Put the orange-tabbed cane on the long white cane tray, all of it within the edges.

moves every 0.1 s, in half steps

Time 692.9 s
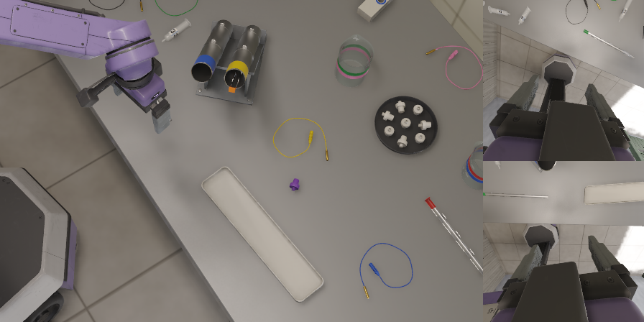C568 R467823402500600500571500430094e389736395 L403818478500600500571500430094e322741480

R500500500500500500496
R507502504499496502500
R521504509496490505493
R540506518491482508500
R559508523485476511492
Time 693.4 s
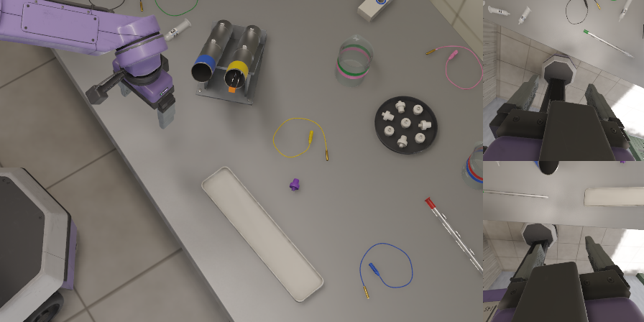C568 R470823404497600497576500434075e393737396 L403818478500600500571500430094e322741480

R572512529483470514500
R582514532480466515492
R586514535478464513500
R587514533478464511493
R587514533478462511500
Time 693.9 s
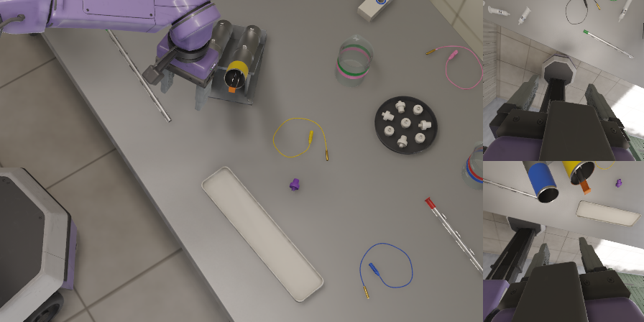C568 R487826410490598481589500454060e412745401 L403818478500600500571500430094e322741480

R588514535478462511493
R588512532477464509500
R584512531478466508497
R572510526481470505500
R557508522485476503500
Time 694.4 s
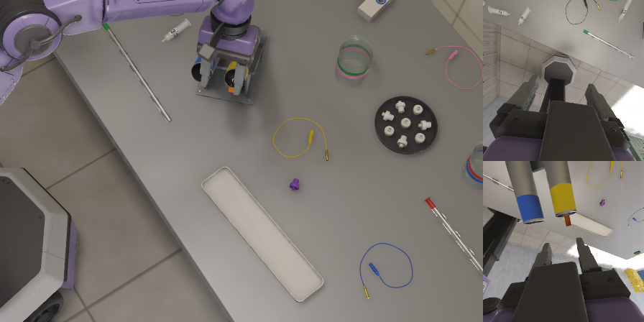C568 R503828416490593465597501476050e430760407 L403818478500600500571500430094e322741480

R537504515490484499500
hold
hold
hold
hold
R500500500500500500500
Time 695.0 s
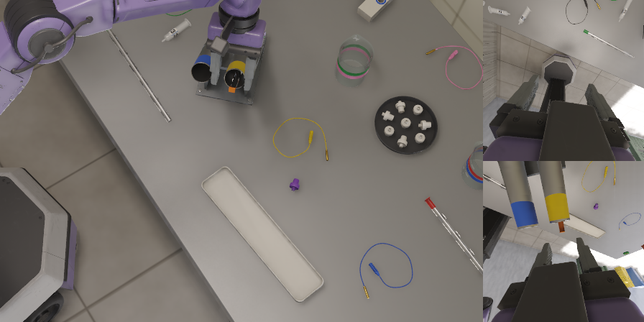C568 R506828418493592461598500481050e433765409 L403818478500600500571500430094e322741480

hold
R500502500499500502500
R500514500493500502500
R500528500487500503500
R500542503482500503500
R502548504479500503500
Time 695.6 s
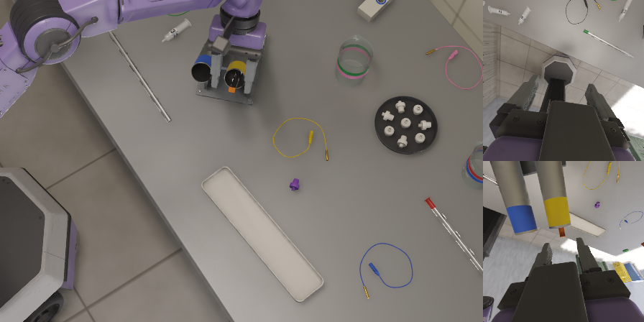C568 R506833418491589455598500481050e435768410 L403818478500600500571500430094e322741480

R502546507482500503500
R501540506487500503500
R501526506
hold
R499504502
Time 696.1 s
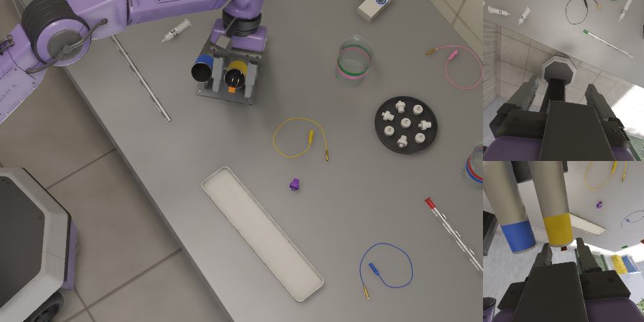C568 R507839419490585449598500481050e437776413 L403818478500600500571500430094e322741480

R498502499500500500460
R500500500500500500460
R500500500500500500461
hold
hold
hold
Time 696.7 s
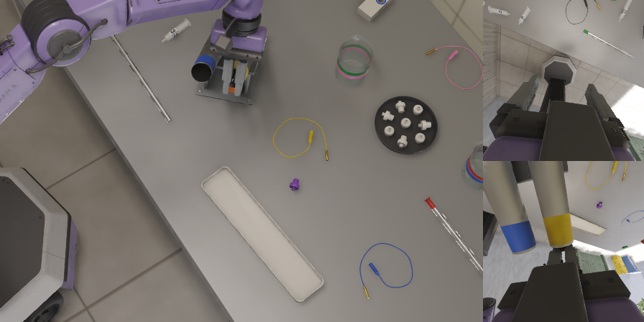C568 R507839419490585449598500481011e437776413 L403818478500600500571500430094e322741480

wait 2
R496482486
R493462471
R490440453e475446487
R486428439e470438483
R483418423
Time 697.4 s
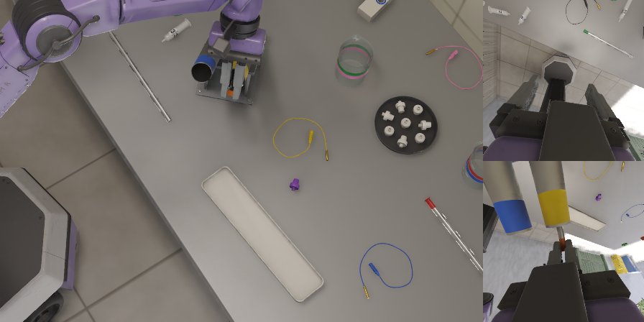C568 R506832413490586449598500481011e434769412 L403818478500600500571500430094e322741480

R481412411
R478406401
R477404393
R476402389
R475404386
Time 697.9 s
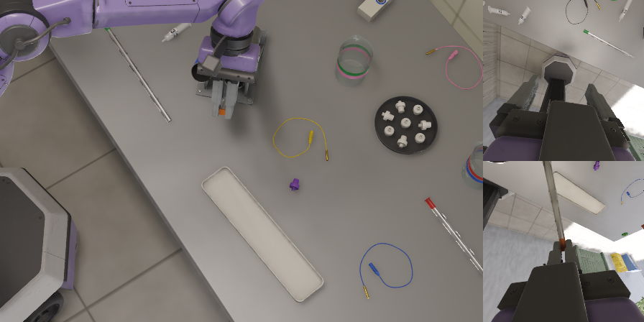C568 R502814394490586449598500481011e426754403 L403818478500600500571500430094e322741480

R475404386
R476404389
R476408394
R478418404500502500500
R482438422502508501500
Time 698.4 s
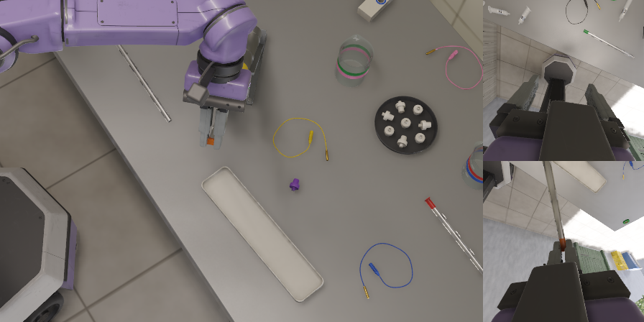C568 R498795372490586449598500481011e419744392 L403818478500600500571500430094e322741480

R486460444503514500500
R490488471506522499500
R495512493508532496500
R495530509511540496500
R497540519512544495500
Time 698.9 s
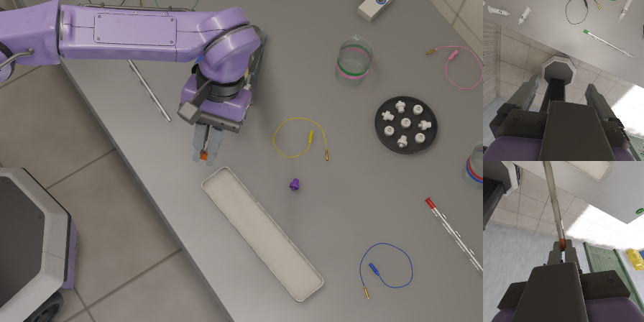C568 R496792366484588455594500465011e421744388 L403818478500600500571500430094e322741480

R498544522514548493500
R498548524514548493500
R498550524512550492500
R498550524512548492500
R499550526512550489500
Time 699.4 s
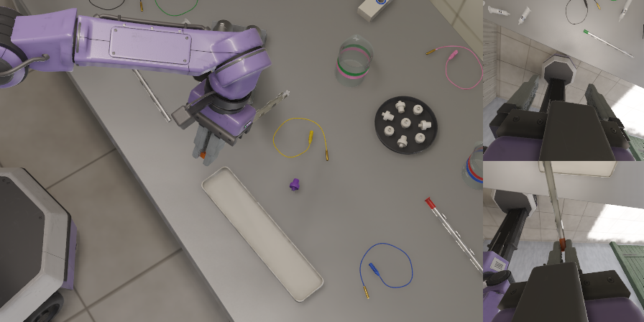C568 R495802371476592470577500436011e425747389 L403818478500600500571500430094e322740480

R501550524512550489500
R502550525510550488500
R501550524510548488500e504506511
R502552525509548486500
R502552525509548486500
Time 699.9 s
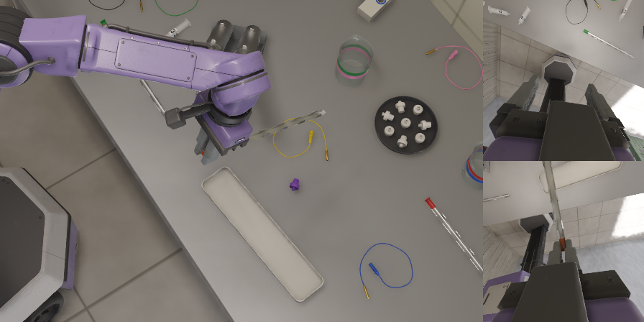C568 R496812375475596485551500414011e426748390 L403818478500600500571500430094e322741480

R504552524506550487500
R504554524506550487500
R505554522504550485500
R505556522503550484500
R505556522503548484500
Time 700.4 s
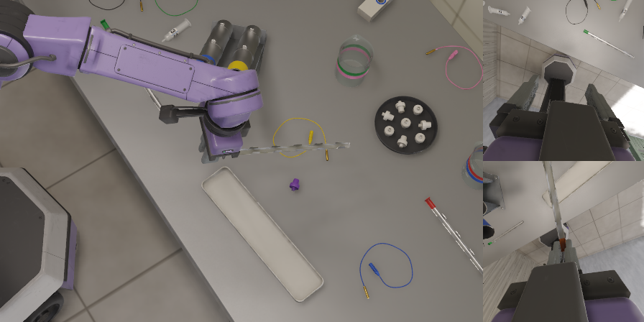C568 R496823380482598496519500402011e426749393 L403818478500600500571500430094e322741480

R503558521502548486500
R503558521500548484500
R505560522499550486500e496514539
R506562521499550486500e497518541
R505564519499550486500
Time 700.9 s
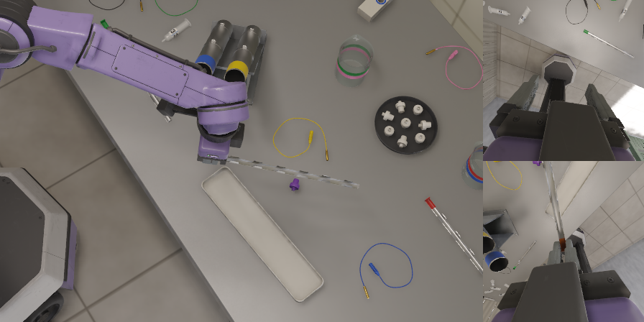C568 R497835385491600501485500401011e425751400 L403818478500600500571500430094e322740480

R505564519496548486500
R505566519496548486500
R505568519493550486500
R505572519493550486500
R505574519493550486500
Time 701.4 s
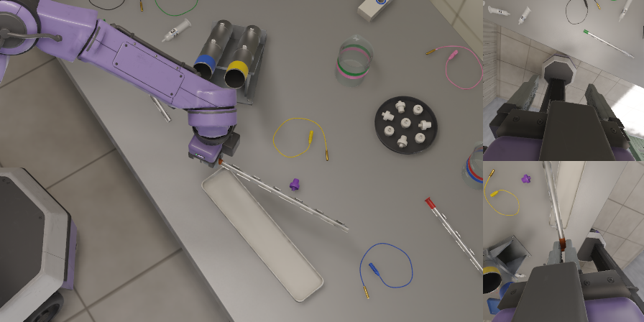C568 R498849388500600499453499412011e425756408 L403818478500600500571500430094e322741480

R505576519492548488500
R503578518493548489500e507550548
R502578517492546491500
R501568514494538492500
R501554511495528493500
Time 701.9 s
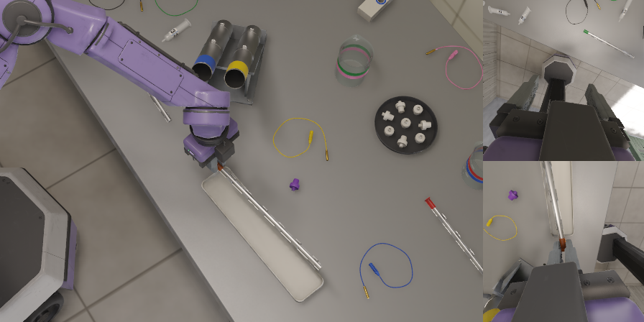C568 R499864392506600493427499432011e427766417 L403818478500600500571500430094e322741480

R501534508498516496500
R499516504498508499500
hold
hold
R500500500
hold
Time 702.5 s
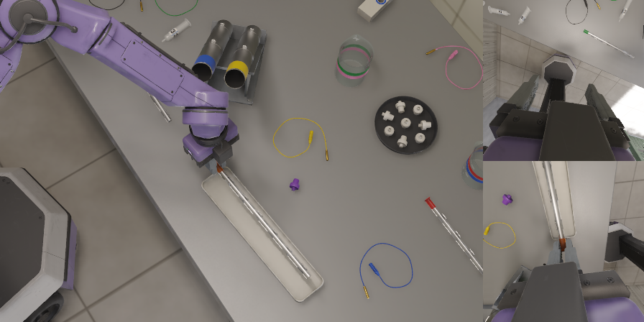C568 R499868393507599491422500437011e427769418 L403818478500600500571500430094e322741480

R501512498
R501532498502500501500
R503558497503500503500
R507578495504500501500
R509584492
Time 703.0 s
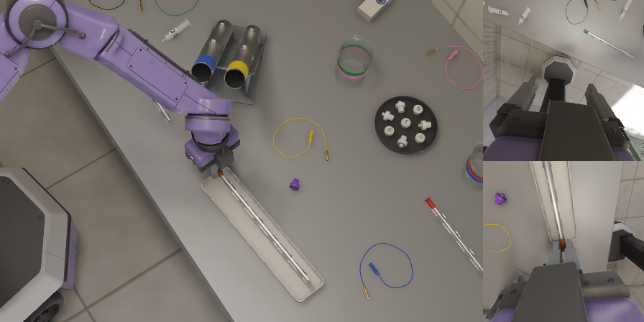C568 R499875393506600492422499437011e431772417 L403818478500600500571500430094e322741480

R510574491498500496500e527546502
R508558491494500495500
R502542494492500494500
R500526497494500495500
R498514499
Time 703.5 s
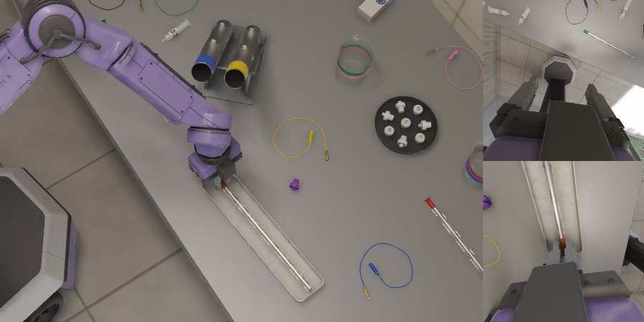C568 R501887391508599490422500437011e435780418 L403818478500600500571500430094e322741480

hold
R500502500
hold
hold
R500500500500500500517
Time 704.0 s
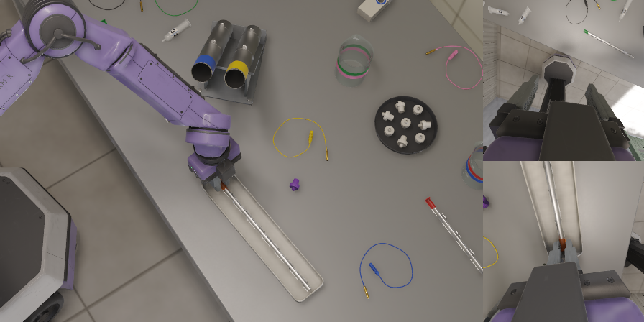C568 R501888391509599489422500437011e435780419 L403818478500600500571500430094e322741480

hold
hold
hold
R500496500
R500474500
R500448500498500499518
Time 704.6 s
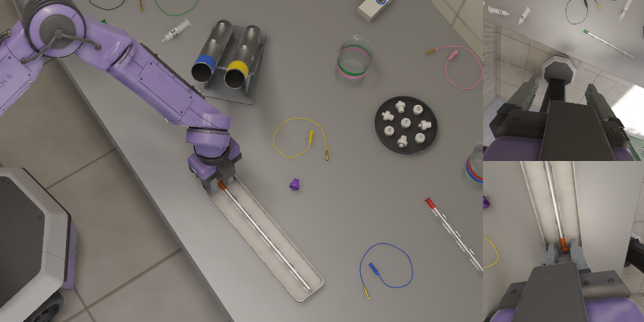C568 R501887391509599489422500437028e435780419 L403818478500600500571500430094e322741480

R499414502
R499390502500500500540e461444504
R498372499500500500533e455438501
R500370500500500500526e454442498
R498388499e463450495
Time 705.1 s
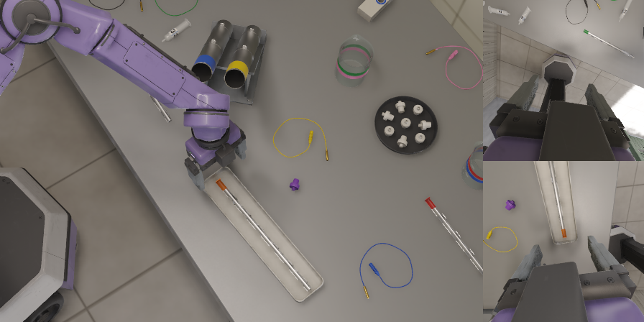C568 R501869391510599489422500437092e427769419 L403818478500600500571500430094e322741480

R498414499e473464495
R498448499
R500474500
hold
hold
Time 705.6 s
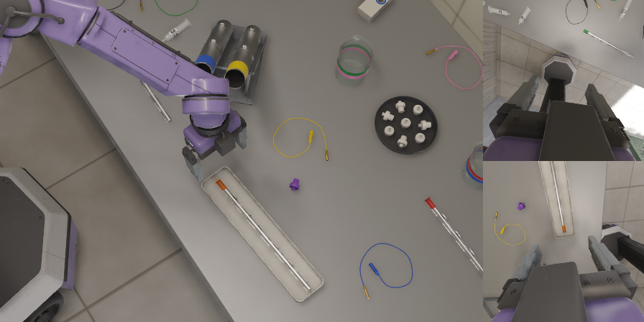C568 R501855391510599489422500437094e423764418 L403818478500600500571500430094e322740480

hold
hold
hold
hold
hold
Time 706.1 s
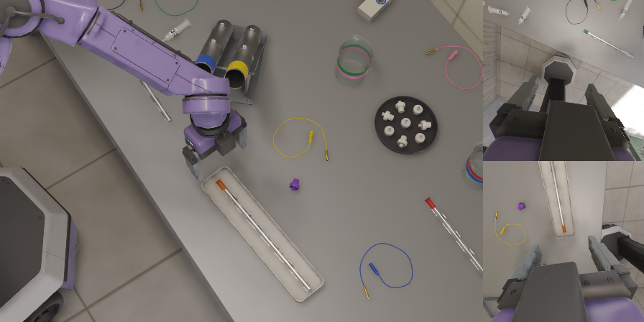C568 R501855391509599489422500437094e423764418 L403818478500600500571500430094e322740480

hold
hold
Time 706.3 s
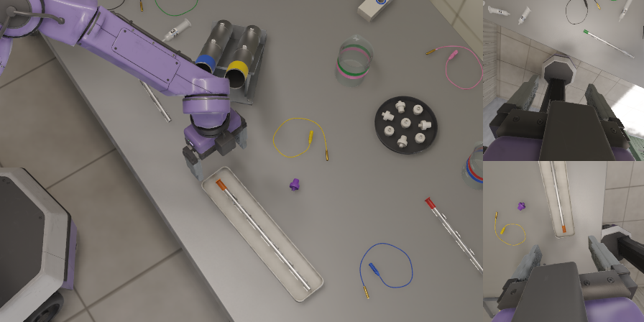C568 R501855391509599489422500437094e423764418 L403818478500600500571500430094e322740480

R500500500
done
